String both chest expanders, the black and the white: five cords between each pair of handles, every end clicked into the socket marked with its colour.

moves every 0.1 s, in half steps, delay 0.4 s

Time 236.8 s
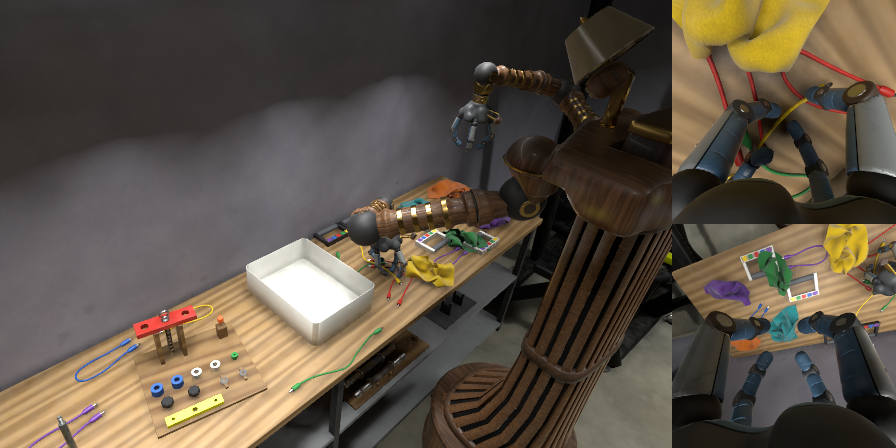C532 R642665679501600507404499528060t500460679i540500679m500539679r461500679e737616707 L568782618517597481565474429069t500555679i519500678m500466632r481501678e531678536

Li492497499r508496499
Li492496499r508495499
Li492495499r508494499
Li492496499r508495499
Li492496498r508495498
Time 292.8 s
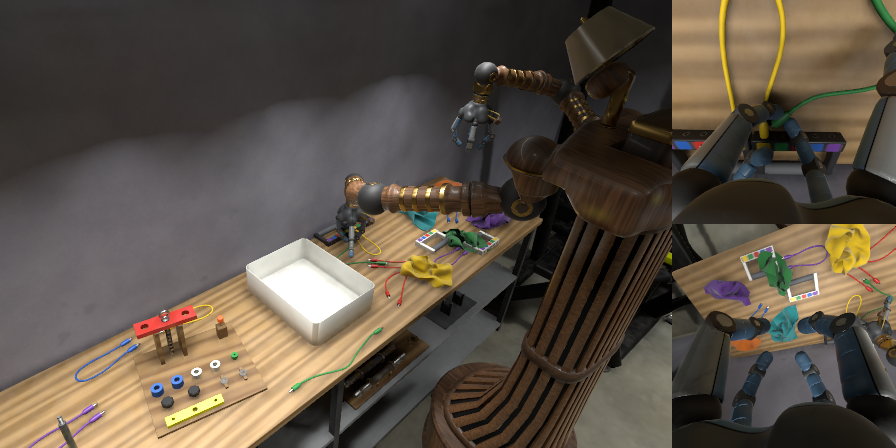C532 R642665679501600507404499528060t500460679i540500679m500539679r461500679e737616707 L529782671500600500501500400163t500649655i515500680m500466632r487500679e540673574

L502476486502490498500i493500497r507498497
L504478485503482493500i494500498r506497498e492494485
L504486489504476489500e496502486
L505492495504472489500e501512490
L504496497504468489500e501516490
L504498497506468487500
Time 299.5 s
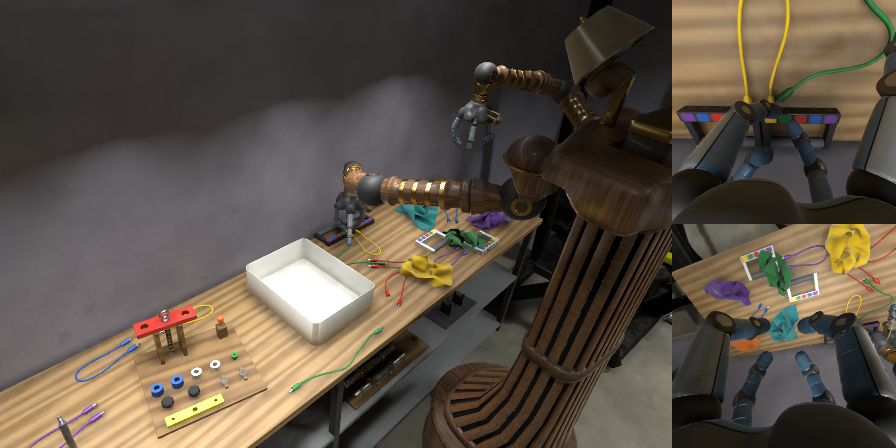C532 R642665679501600507404499528060t500460679i540500679m500539679r461500679e737616707 L527770676500600500500500400163t500649655i518500679m500466632r483500679e539667576

L505530491500502500500
L502524498
L502520500e511510517
L502512498r497498501
Lr493496503
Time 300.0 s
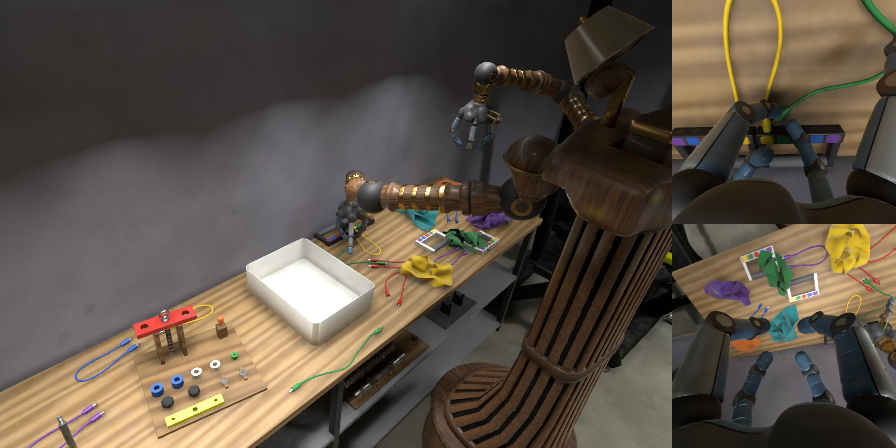C532 R642665679501600507404499528060t500460679i540500679m500539679r461500679e737616707 L529779672500600500496500400163t500649655i518500679m500466632r483500679e539672573

Lr490493503
Li501500501r487491504
Li491500498r505492499
Li492500499r508492499
Li494500499
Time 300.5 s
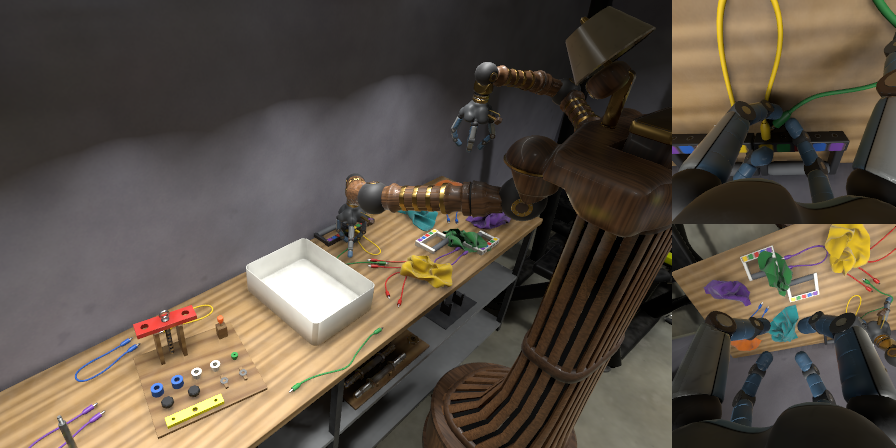C532 R642665679501600507404499528060t500460679i540500679m500539679r461500679e737616707 L530782671500600500496500400163t500649655i517500678m500466632r486502678e540673574

Li495500499
L500506500r507494497
Lr507494497
Lr508494497
hold
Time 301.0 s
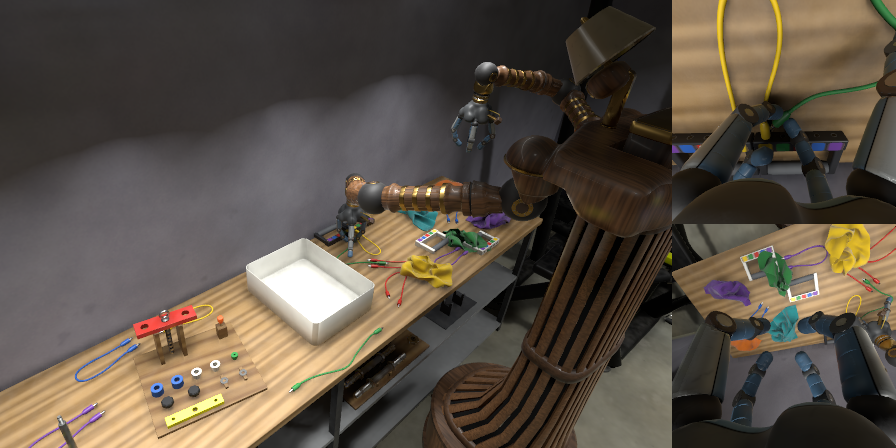C532 R642665679501600507404499528060t500460679i540500679m500539679r461500679e737616707 L530782671500600500497500400163t500649655i515500680m500466632r487499679e540673574

Li495499498
hold
hold
L502504500
L502500500
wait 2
Lr507494497
hold
Lr508494497
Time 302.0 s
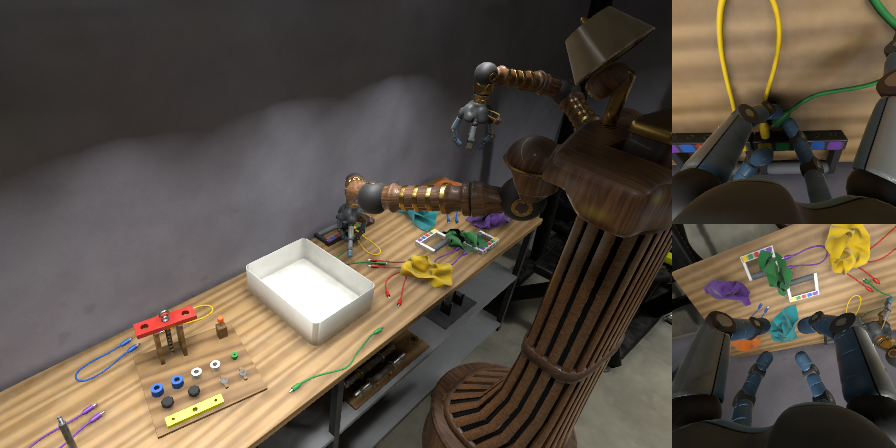C532 R642665679501600507404499528060t500460679i540500679m500539679r461500679e737616707 L530781671500600499496499400163t500649655i516499681m500466632r488497680e540673574

L501500496r508494497
L503500492
L502500486
L501500482
L501500482
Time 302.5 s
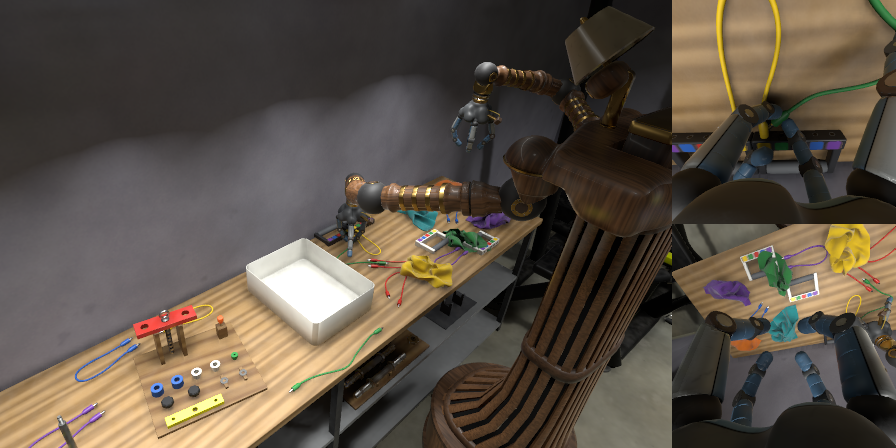C532 R642665679501600507404499528060t500460679i540500679m500539679r461500679e737616707 L529781671500600500496500400163t500649655i516499681m500466632r488496681e540673574

L502498484
hold
hold
Lr507499497
Lr507497497
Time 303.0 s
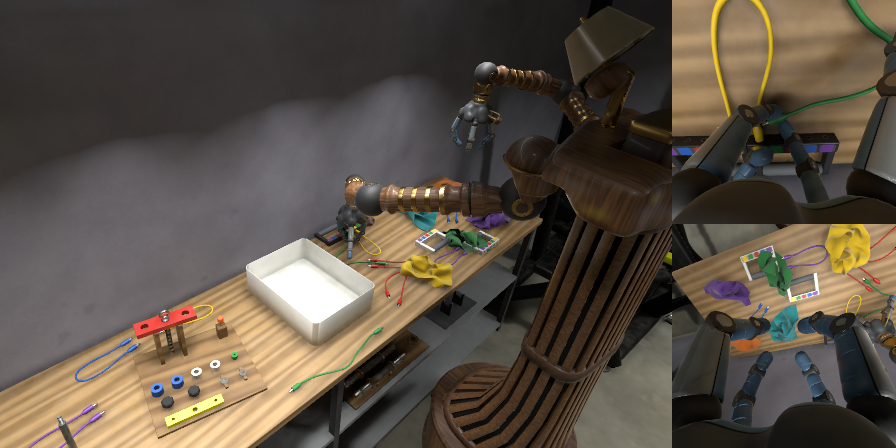C532 R642665679501600507404499528060t500460679i540500679m500539679r461500679e737616707 L529781668500600500496500400163t500649655i517498681m500466632r489489681e538673571

Lr507496497
hold
Li496498498r505499498
Li497498499r504500499
hold
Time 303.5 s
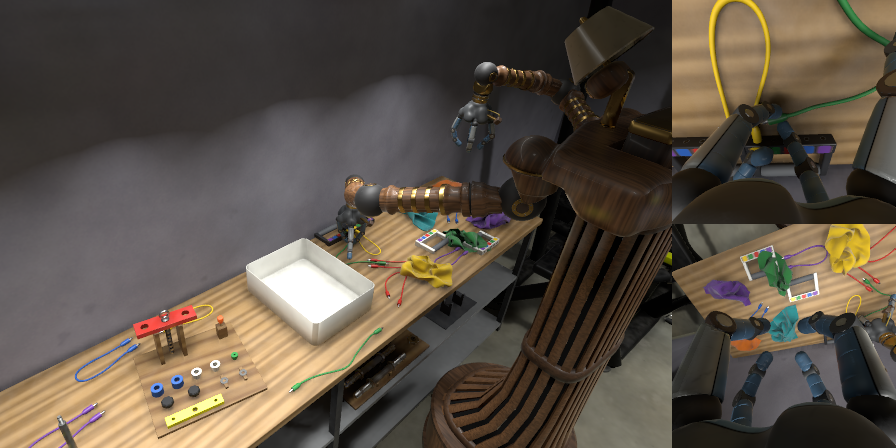C532 R642665679501600507404499528060t500460679i540500679m500539679r461500679e737616707 L529781667500600500496500400163t500649655i516499681m500466632r490486680e537673570

hold
L499500492
L496500484
L491500479
L488500475
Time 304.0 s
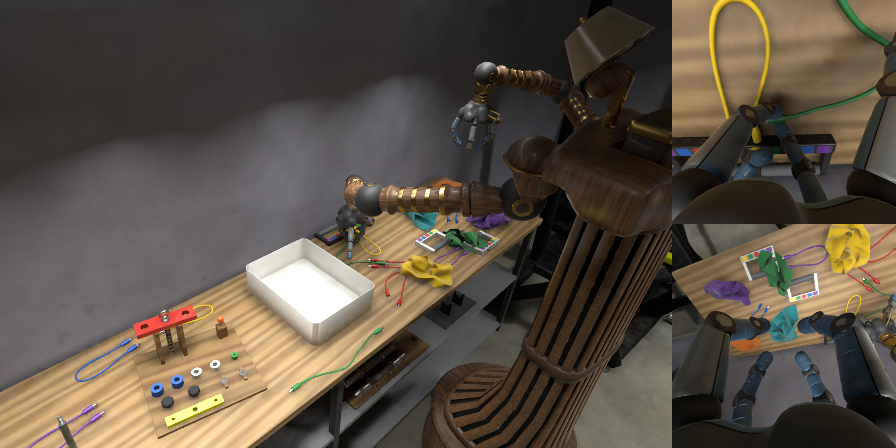C532 R642665679501600507404499528060t500460679i540500679m500539679r461500679e737616707 L529781667500600500496500400163t500649655i516499681m500466632r492483681e537672569

L489498477
L491498483
L494500489
hold
hold
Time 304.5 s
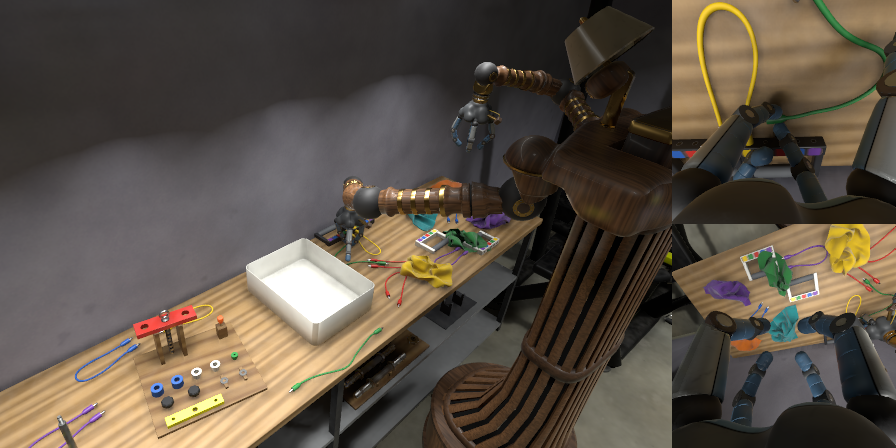C532 R642665679501600507404499528060t500460679i540500679m500539679r461500679e737616707 L527781662500600500496500400163t500649655i516499681m500466632r492482680e535672565

hold
Li502501499r492508503
Li504501500r492513503
Li507501500r492513503
Li505500500r492511502
Li500499500r492504501
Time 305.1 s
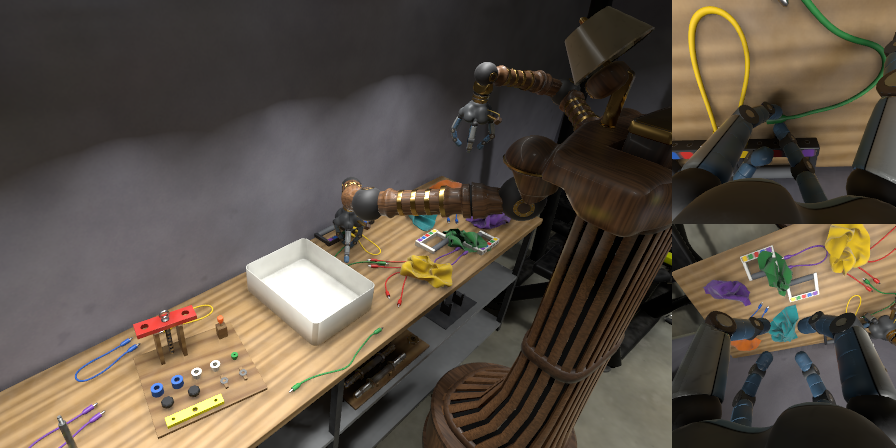C532 R642665679501600507404499528060t500460679i540500679m500539679r461500679e737616707 L526781661500600500496500400163t500649655i516499681m500466632r492482680e535673563

Li497499500r492496501
Li496499500r494487500
L502498500r497487500
Li498500500r502487499
Lr508490497
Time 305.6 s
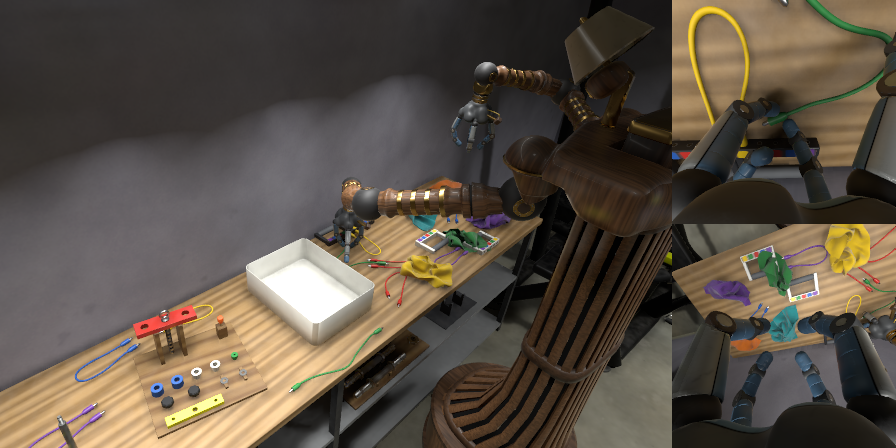C532 R642665679501600507404499528060t500460679i540500679m500539679r461500679e737616707 L526781661500600500496500400163t500649655i522500681m500466632r484497682e535673564

Lr508496498
Lr507504499
Lr501509501
L502496498r498508501
L502488498e501494508
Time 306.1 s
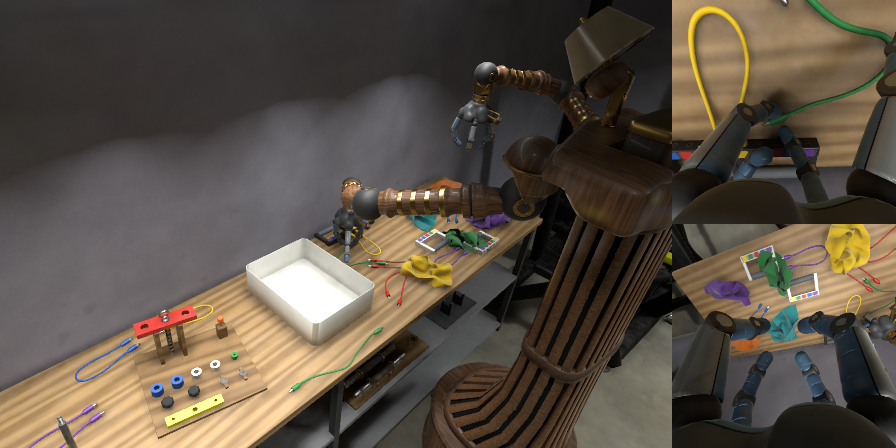C532 R642665679501600507404499528060t500460679i540500679m500539679r461500679e737616707 L526781661500600500496500400163t500649655i518499681m500466632r483479681e535673564

L502480500e499486510
L502468502500504500500i501501499r496506500
L503460506500508500500i502501499r492509502
L502464512500518500500i502501499r492509501
L503474518500526500500r495507500
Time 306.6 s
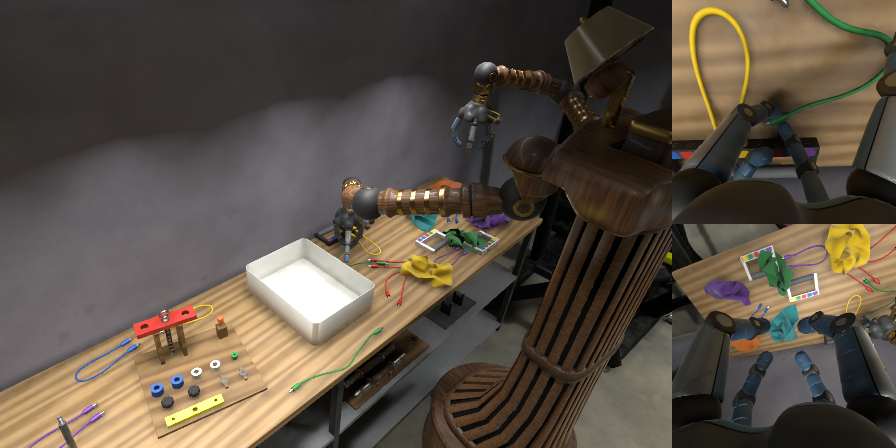C532 R642665679501600507404499528060t500460679i540500679m500539679r461500679e737616707 L526780661500600500496500400163t500649655i517499681m500466632r487487681e535672563

L503482522500528500500i501500499
L504486524500528500500r501502498
L503488518500524500500r501501498
L502490512500518500500e508492527
L501494506e507494519
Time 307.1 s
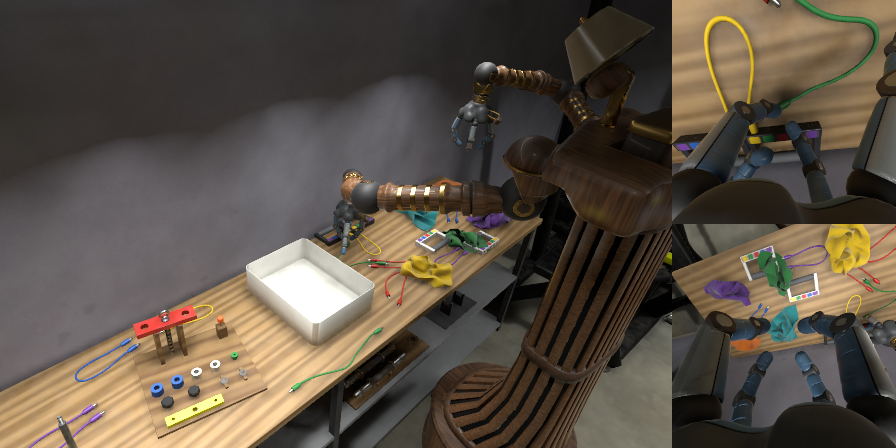C532 R642665679501600507404499528060t500460679i540500679m500539679r461500679e737616707 L526772664500600500483500401163t500649655i519500680m500466632r479497681e534667565

L500496500500502502500e505504509
L502498498e505506507
hold
hold
hold
